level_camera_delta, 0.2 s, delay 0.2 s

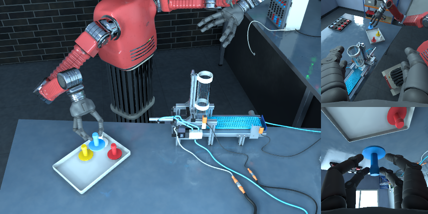R -270 887 858, 34 82 -46, 81 0 59, 46, tips 18 -31 147, 18 31 147, -18 18 149, -18 -18 150. L 213 613 1165, -74 53 -42, -50 0 87, 126, tips 18 74 146, 18 -74 147, -18 -74 147, -18 74 147. Camera 1081, 0 66 76, 100 0 0

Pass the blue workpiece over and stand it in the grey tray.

R465583471500530500499t500500500i500500499m500487496r500513496 L500500500t500500500i500501500m500500500r500499500
